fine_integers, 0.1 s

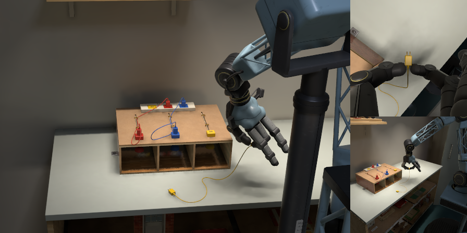R 570 52 123, 11 -32 -94, -84 -53 8, 7, tips 0 -17 158, 30 105 171, 0 13 160, -30 106 171. Base. Camera -853 616 985, 87 -19 -45, -21 -98 2
56996,5174,12250,25370,-13769,3688,660,0,-1665,15803,3034,10500,17084,0,1325,16016,-3034,10640,17058,0,0,0

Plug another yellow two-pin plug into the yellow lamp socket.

58121,9046,13631,27640,-9583,3712,0,0,-1372,15706,3034,10507,17077,0,983,15798,-3034,10628,17068,2,0,0
